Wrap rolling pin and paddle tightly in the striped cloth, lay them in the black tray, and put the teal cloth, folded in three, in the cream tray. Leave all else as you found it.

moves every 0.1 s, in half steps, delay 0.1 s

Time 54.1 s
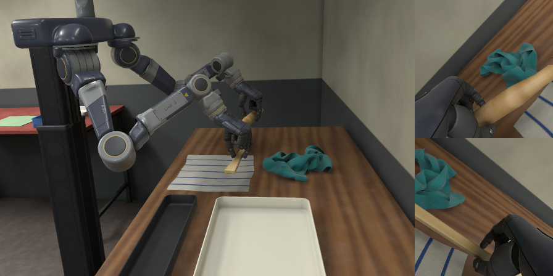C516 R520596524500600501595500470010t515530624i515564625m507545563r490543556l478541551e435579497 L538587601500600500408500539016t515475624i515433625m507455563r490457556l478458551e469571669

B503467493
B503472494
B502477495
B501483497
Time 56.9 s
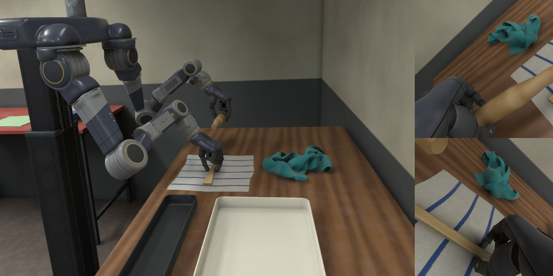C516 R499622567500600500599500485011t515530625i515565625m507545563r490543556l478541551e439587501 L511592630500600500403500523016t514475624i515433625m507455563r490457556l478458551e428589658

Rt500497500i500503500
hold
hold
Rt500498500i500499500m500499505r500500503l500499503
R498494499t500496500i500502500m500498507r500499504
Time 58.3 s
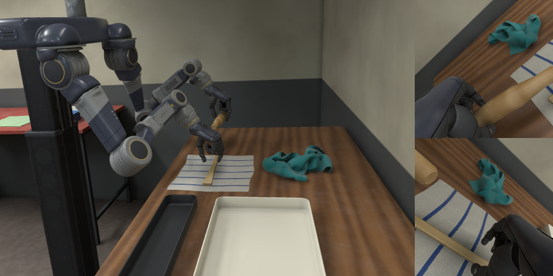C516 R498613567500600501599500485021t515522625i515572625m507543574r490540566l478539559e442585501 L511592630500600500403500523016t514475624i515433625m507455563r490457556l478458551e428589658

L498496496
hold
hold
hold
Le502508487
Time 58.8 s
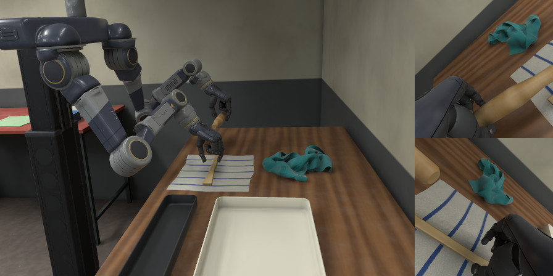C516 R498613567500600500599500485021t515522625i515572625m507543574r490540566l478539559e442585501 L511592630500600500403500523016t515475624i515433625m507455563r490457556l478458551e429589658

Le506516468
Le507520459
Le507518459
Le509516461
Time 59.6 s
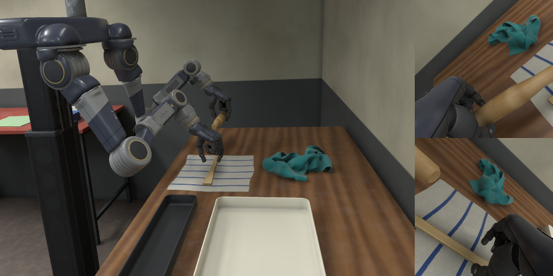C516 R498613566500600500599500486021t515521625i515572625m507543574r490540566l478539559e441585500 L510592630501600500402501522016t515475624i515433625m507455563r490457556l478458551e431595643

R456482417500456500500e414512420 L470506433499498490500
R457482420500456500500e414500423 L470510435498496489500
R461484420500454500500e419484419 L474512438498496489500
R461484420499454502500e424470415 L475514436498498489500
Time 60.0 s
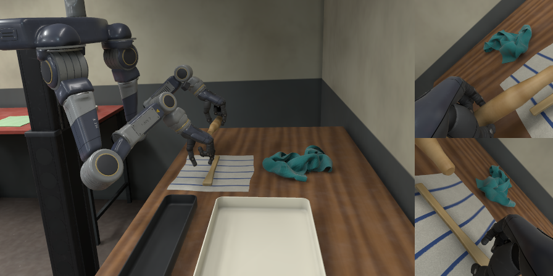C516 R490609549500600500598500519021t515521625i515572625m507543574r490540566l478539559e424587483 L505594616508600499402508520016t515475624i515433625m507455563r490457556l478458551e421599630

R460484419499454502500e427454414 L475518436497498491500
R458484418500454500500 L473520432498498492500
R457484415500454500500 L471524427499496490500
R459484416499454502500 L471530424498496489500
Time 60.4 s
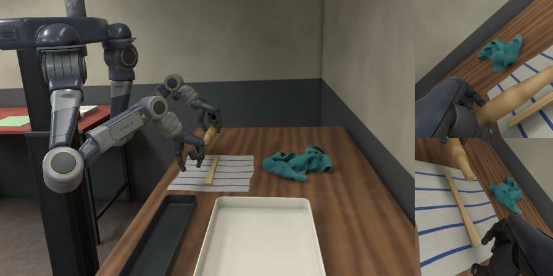C516 R481606532500600500585499552021t515521625i515572625m507543574r490540566l478539559e406578464 L500598601515599497403516518016t515475624i515433625m507455563r490457556l478458551e406598615

R462486423499456502500 L471540417498498489500e410466458
R469486434499464502500 L471548412498498492500e429472492
R480490461500476500500 L475550422499498494500e459486519
R491496485500488500500 L482548436e481496521
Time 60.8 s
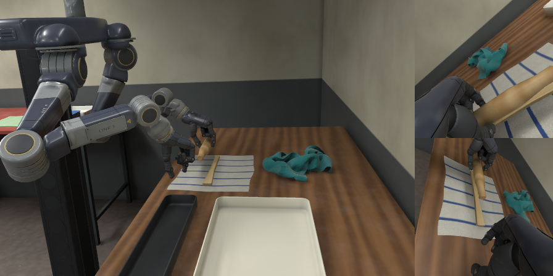C516 R472602513500600500563500578021t515521625i515572625m507543574r490540566l478539559e392563453 L493609580523597496404523515016t515475624i515433625m507455563r490457556l478458551e386591608

R497498498 L489546455e492498509
L494540470
L496528483
L498514499
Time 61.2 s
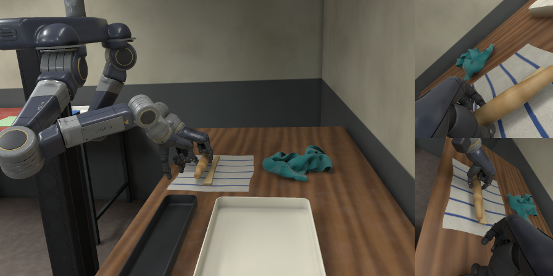C516 R472602512500600500560500580021t515521625i515572625m507543574r490540566l478539559e392563453 L492618571524597496404524515016t515475624i515433625m507455563r490457556l478458551e385591609

L498506503
L498500503
hold
hold
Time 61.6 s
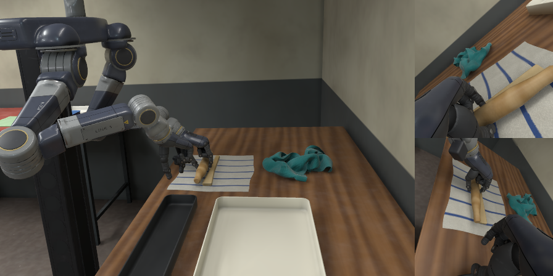C516 R472602512500600500560500580021t515521625i515572625m507543574r490540566l478539559e392563453 L491620570524597496404524515016t515475624i515433625m507455563r490457556l478458551e384591609

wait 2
R498500503 L499498504
hold
L499498504
hold
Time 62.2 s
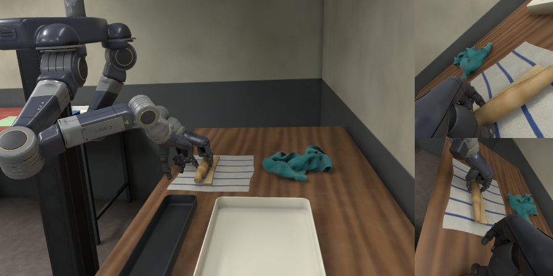C516 R472602512500600500560500580021t515521625i515572625m507543574r490540566l478539559e392563453 L492620570524597496404524515016t515475624i515433625m507455563r490457556l478458551e384591609

hold
Lt503477493i504522493
L499500502t502489497i502511497
Lt500501500i499500500
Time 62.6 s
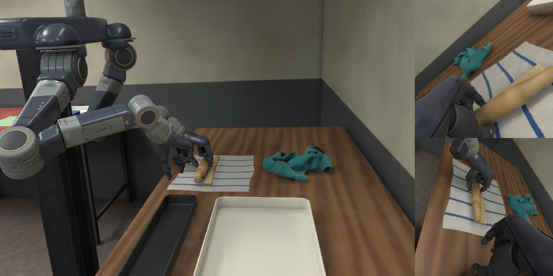C516 R472602512500600500560500580021t515521625i515572625m507543574r490540566l478539559e392563453 L492620571524597496404524515016t515475624i516433625m507455563r490457556l478458551e384591609

Lt500502500i499499500
Lt499502500i499497500
Lt500503500i500496500
Lt500505500i500493500m500501503r500501502l500501502
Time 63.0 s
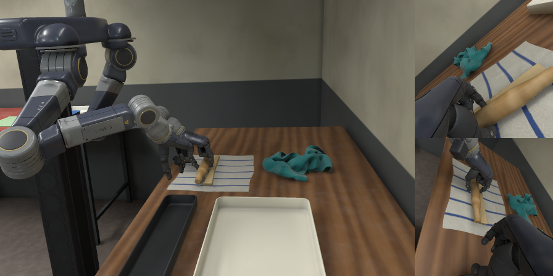C516 R472602512500600500560500580021t515521625i515572625m507543574r490540566l478539559e392563453 L492620571524597496404524515021t515478624i515431625m507455563r490457556l478458551e384591609

Lm500501506r500502504l501502503
Lr500502507l501502506
Lm499500506r500500504l500500504
Lm499500506r500500502l500500503
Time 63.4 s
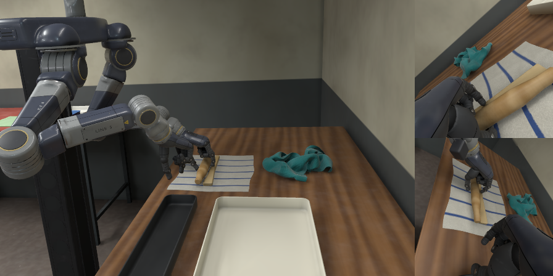C516 R472602512500600500560500580021t515521625i515572625m507543574r490540566l478539559e392563453 L492620571524597496404524515028t515483624i515424625m507456569r490459562l478460556e384591609

R498498503 L493482503i500499500r500500502l500500502
L487454501t500499500i501500500
R497500508500498500500 L476446511500508500500r500500502
R495502516500494500500 L465454528502520501500m500500501r500501502l501501502
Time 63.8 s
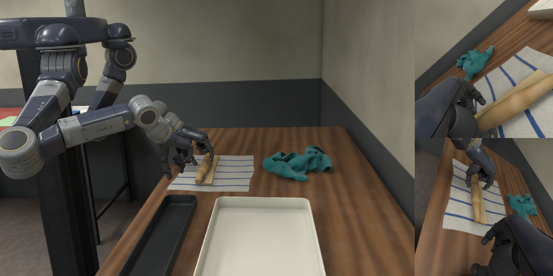C516 R472602513500600500560500580021t515521625i515572625m507543574r490540566l478539559e392563453 L490614571524597496404524516028t515483624i515424625m506456574r490459564l478460558e384591609

R491502528500490500500 L462470540507534504500t501497500i500503500
R490504537498486499500 L470486550510548507500t501492499i500508499m500500498r500501500l501500500
R490506541497484501500 L481494552509558508500t501497500i500502500m501500500r500500501l501500500
R490506541499484502500 L485494550507560507500t500491499i500508499m500500498r500500499l500499498
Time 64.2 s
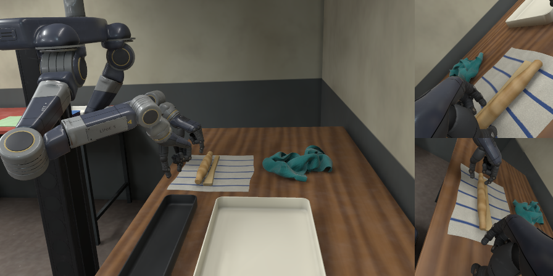C516 R470603519500600499553501585021t515521625i515572625m507543574r490540566l478539559e395564453 L483608580519598495412519544021t516478624i516428625m506456573r490460565l479461559e381590615

R491506539500484500500 L487496546507560507500t499503501i499497501m500500502r500500501l500500501
R489506538500484500500 L488496545509560508500i499498501m500500501
R489506538500484500500 L489496546510560507500t500505501
R489506538500486500500 L490498548508560505500t500501500
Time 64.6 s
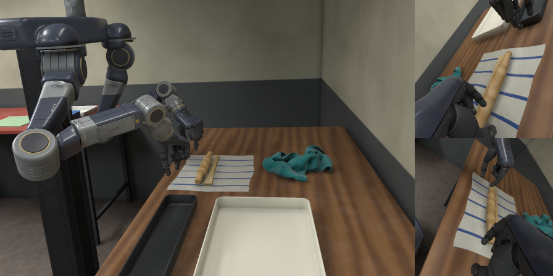C516 R468605527500600499542501591021t515521625i515572625m507543574r490540566l478539559e401565454 L480607590511599495441511580022t515479624i515427626m506457574r490460566l479461560e392595617

R489504538500486500500 L490500548509558508500i500501500
R488504540500484500500 L490500548511558509500
R490504530500488500500 L493500536507544507500
L496502517
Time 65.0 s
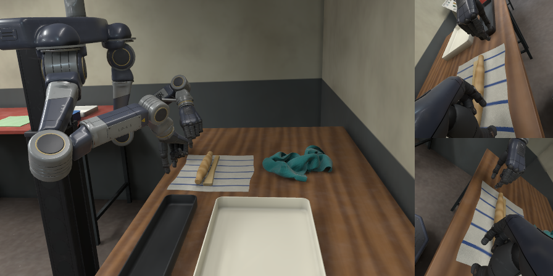C516 R466606536500600499531501595021t515521625i515572625m507543574r490540566l478539559e408566455 L478607600505600498480503598022t515479624i515427626m506457574r490460566l479461560e410599619

hold
L496500499502500501500
L497500501
Le503502509
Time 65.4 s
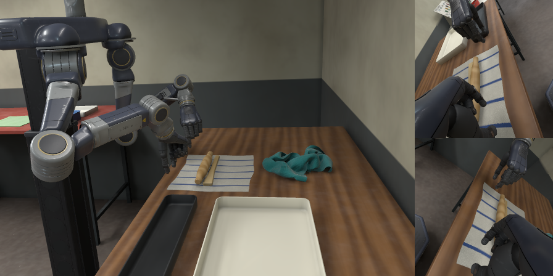C516 R466606536500600499531501595021t515521625i515572625m507543574r490540566l478539559e409567455 L477607601504600498484502599022t515479624i515427626m506457574r490460566l479461560e414599620

hold
hold
hold
hold
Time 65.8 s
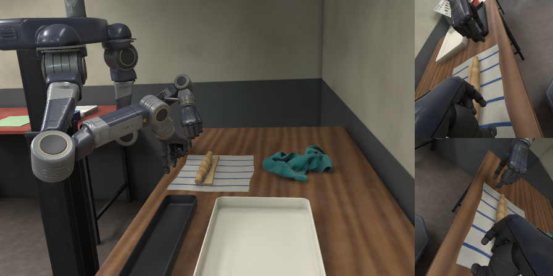C516 R466606536500600499531501595021t515521625i515572625m507543574r490540566l478539559e409567455 L478607601504600499484502599022t515479624i515427626m506457574r490460566l479461560e414600621

Le500498512
R499500502
hold
Le499498516
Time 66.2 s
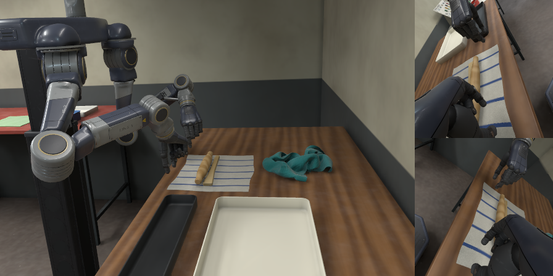C516 R466607536500600499531501595021t515521625i515572625m507543574r490540566l478539559e409567455 L477607601504600499484502599022t515479624i515427626m506457574r490460566l479461560e413599622

hold
Le499498523
Le497498534
Le496494543
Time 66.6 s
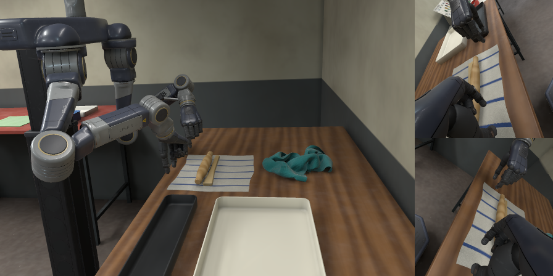C516 R466607536500600499531501595021t515521625i515572625m507543574r490540566l478539559e409567455 L477607601504600499484502599022t515479624i515427626m506457574r490460566l479461560e413599625

Le496490557
Le498486570
Le498480577
Le500474581
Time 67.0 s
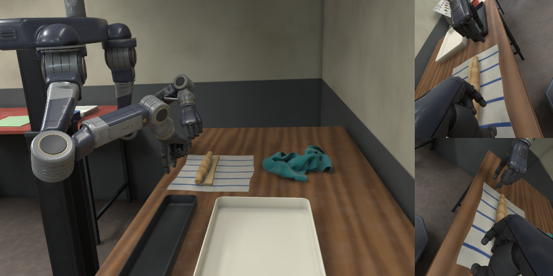C516 R466606536500600499531501595021t515521625i515572625m507543574r490540566l478539559e409567455 L477607601504600499484502599022t515479624i515427626m506457574r490460566l479461560e412596642

Le504468581
Le507462581
R496500509500496500500 L497500512501514503500e523454586
R491504528500488500500 L493500533504538505500e544452576
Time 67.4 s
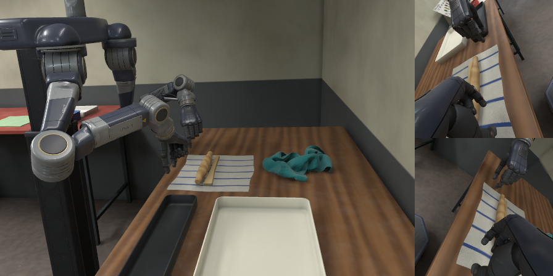C516 R466607536500600499530501595021t515521625i515572625m507543574r490540566l478539559e409567455 L477607601503600499486502599022t515479624i515427626m506457574r490460566l479461560e413590656

R492504531500488500500 L494498534505540503500e541466548
L498498518502520501500
hold
hold
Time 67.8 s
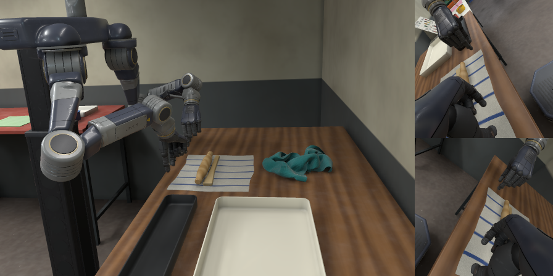C516 R465607541499600499524501597021t515521625i515572625m507543574r490540566l478539559e413568457 L477607607501600501507499600022t515479624i515427626m506457574r490460566l479461560e420583668

hold
L497500501
hold
R500500500
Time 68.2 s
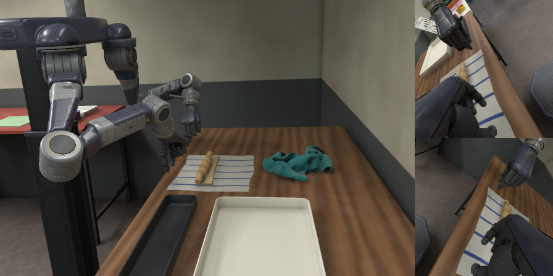C516 R465607541500600499524501597021t515521625i515572625m507543574r490540566l478539559e413568457 L476607607501600501507499600022t515479624i515427626m506457574r490460566l479461560e420583667

hold
hold
R499518502 L497516501
R501538503 L499536502502500501500
R501542503 L502542501
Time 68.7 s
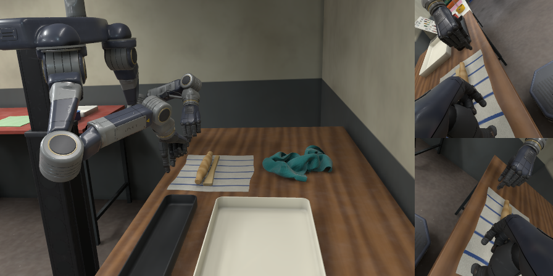C516 R465609541500600499524501597021t515521625i515572625m507543574r490540566l478539559e413568457 L476609607501600501507499600022t515479624i515427626m506457574r490460566l479461560e419583667

R501542503 L502542501
R501542503 L499540502
R499538502 L499538502500502500500
R499522502 L499524502
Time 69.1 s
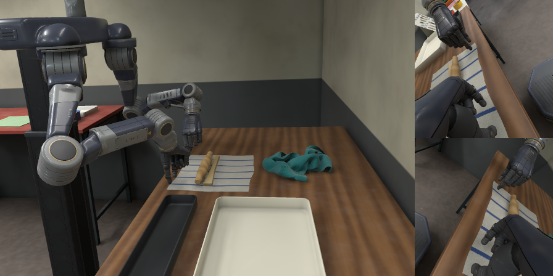C516 R466620542499600499524501597021t515521625i515572625m507543574r490540566l478539559e410572459 L477620607500600501507499600022t515479624i515427626m506457574r490460566l479461560e415585664

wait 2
R498500499
Li500501499
L498498499
hold
L498500499
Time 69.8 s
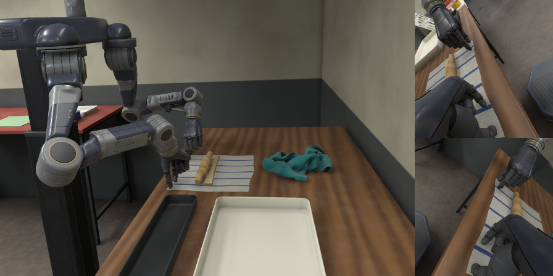C516 R466622542500600499524501597021t515521625i515572625m507543574r490540566l478539559e410572460 L477622607500600502508498600022t515479624i515428625m506456574r490460566l479461560e415585664

hold
R497500501498498499500
hold
R498502499500500500500
R498504499 L497502501
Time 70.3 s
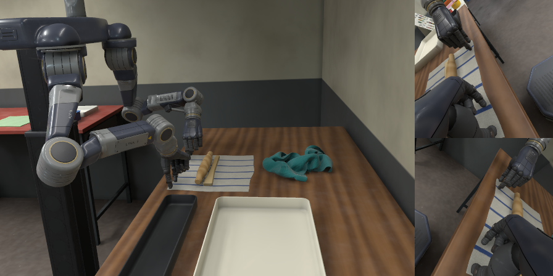C516 R466622542500600498524502597021t515521625i515572625m507543574r490540566l478539559e411572460 L477622607500600502508498600022t515479624i515428625m506456574r490460566l479461560e415585664

R498508499 L497504501
R498508499 L498506499
R499508502t500506500i500496500 Lt500495500i500503501
L499506497
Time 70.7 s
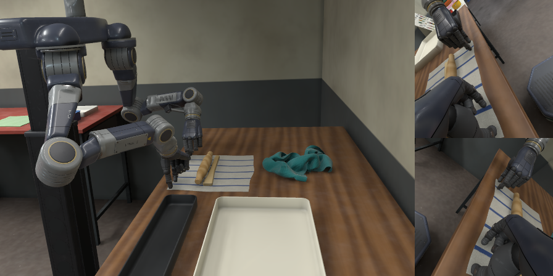C516 R466622542500600499524501597021t515521625i515572625m507543574r490540566l478539559e410572460 L477622607500600501508499600021t515479624i515429624m506456574r490460566l479461560e415585664

R499508504i500496500 L499506494i500503501
R499508504t500506500i500496500 L498506496t500496500i500504500
R499508504t500506499i500496500 L498506496t500496500i500504500
R499508504i500496500 L498506496t500496500i500504500
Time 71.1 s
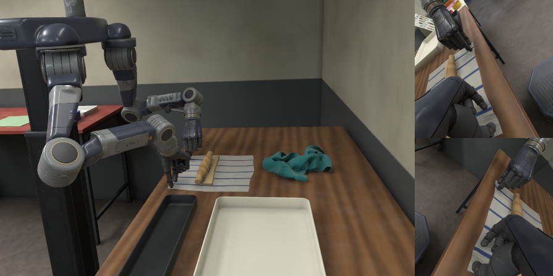C516 R466622543500600499524501597013t514527625i515567625m507543574r490540566l478539559e411573460 L477622605500600501508499600012t515472624i515435625m507456574r490460566l479461560e415586664

R501508506t500506499i500496500 L498504496t500496500
R499506504i500496500 L498504496t500496500i500503501
R499506504 L499506494t500496500i501503501
R499508504t500502501i500497501 L499506494t500496500i501503501
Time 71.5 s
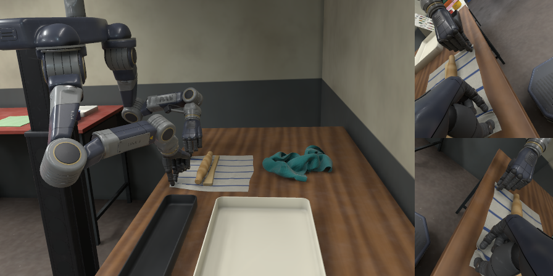C516 R466622544500600499524501597006t514532624i515562625m507543574r490540566l478539559e412573461 L477622604500600501508499600006t515469624i515439625m507456574r490460566l479461560e416586663

R499508504t500503501i500498501 L498506496t500496500i501504500
R499508504i500498501 L498506496t499495500i500504500
R499508504t501506499i501496500 L498506496t500495500i500504500
R500508507t501508499i501495500 L498506496t500494500i500503501
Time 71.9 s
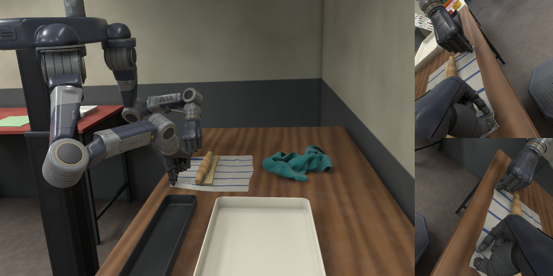C516 R467622545500600499524501597002t514533625i516558625m507543574r490540566l478539559e414574462 L477622603500600501508499600000t515465625i516445625m506456574r490460566l479461560e416586663

Rt501508499i501495500 L498506496t500493499i500504500
R498508503i500496500 Lt500492499i501504499
Rt500505500i500496500 L498506499500500500500t500491499i501505498
Rt500501499i501496499 L498504499t500493499i500502499
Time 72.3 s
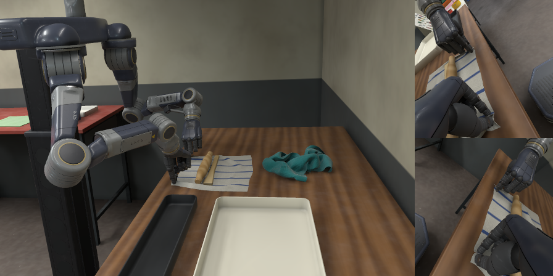C516 R467622546500600499524501597000t515538625i516553626m507543574r490540566l478539559e414574462 L476622603500600502507498600000t515463626i517448626m506456574r490460566l479461560e417586663

R498508499i501495499 Lt501489496i501508497m500500499r500500499l500500499
R498508499t501506498 Lt502483493i502515494m500500497r500500497l500500497
Rt501514496i501490496m500500498r500500498l501500499 Lt503479491i504520492l501500497
Rt502520494i503484494m500500497r500500497l501500497 Lm500500497r500500497
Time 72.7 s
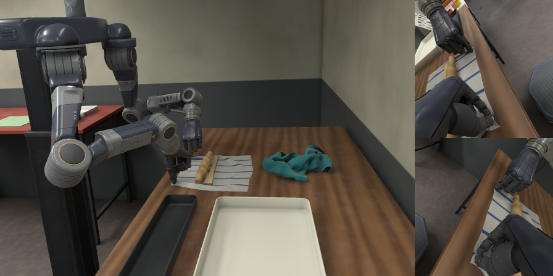C516 R467622546500600499524501597000t515537625i517552626m507543574r490540566l478539559e414574462 L476622603500600502507498600000t514463625i516448625m506456572r490460564l478461558e417586663

Rt502521492i503482492m500500497 Lm500500497r500500497l501499497
Rm500500497r500500497 Lm500500497
Ri500482492m500500497r500500497l501500498 Lm500500497r500500497
Rm500500497l501500498 Lm500500497r500500497l500500498
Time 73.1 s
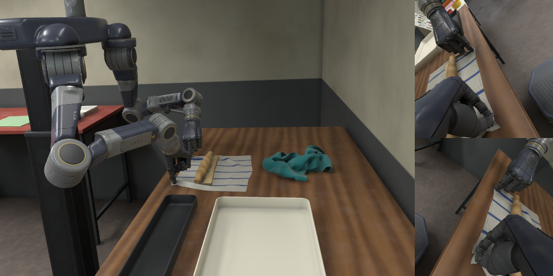C516 R467622546500600499524501597000t515540625i520552626m507543570r490540563l479539556e414574462 L476622602500600502507498600000t514464625i517450625m507456569r490460561l479460555e417586663

R507490493499500509500m500500497r500500497l500500498 L508486503502500508500m500500497l500500498
R523458484502502523500t504520493m500500497l500500498 L522456507502500523500m500500497r500499497l500500498
R523448486505502525500m500500497r500501497l500500498 L524448506502500523500m500500497l500499498
R510470495m500500497l500501498 L512470503501500513500m500499498
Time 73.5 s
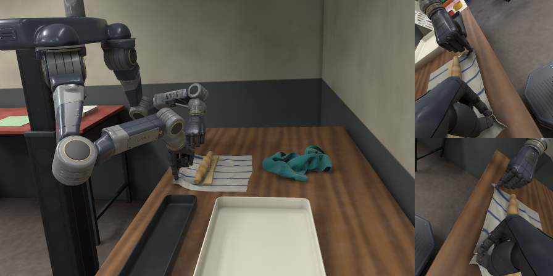C516 R470616544489599500525502597000t512540624i516552626m507543567r490540559l479539554e419572462 L479616603490599503508498600000t514463625i517449625m507456565r490460558l479460553e424585664

Rm500500497r500501498 Lm500499498r500499499
Rm500501498l500501499 Ll500499499
Rr499501499l500501499 Lr499499499
Rm500501499 L499502502r499499499
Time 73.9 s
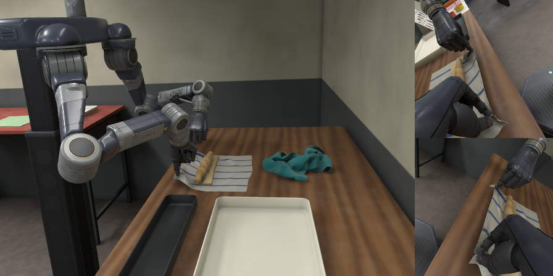C516 R470614544486599501525502597000t512541624i516553626m507544563r490541557l479540552e421571462 L480613603486599503508498600000t514463625i517449626m507455563r490459557l478459551e429584665

Rr500501499l500501499 Lr499498499
Rr500501499
R515488495498498506500 L516490501502498504500
R543470490500498514500r500501499 L543472497504498512500
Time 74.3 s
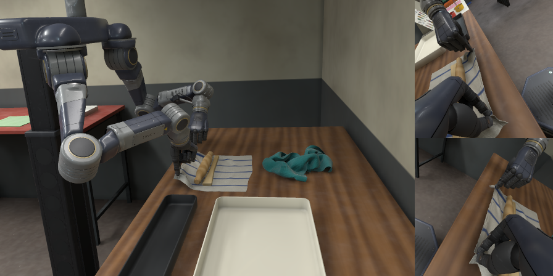C516 R471614544485599501524503597000t512541624i516553626m507545563r490542556l478541551e421571462 L480613603485599503508498600000t514463625i517449626m507455563r489457556l478458551e430584665

R568472487502500523500 L568472491506500520500
R581488486504500531500e585470527 L581488488506500530500
R576504485507500538500e585472538 L579504489508500536500
R566518486507500540500e580478550 L568518491507500538500
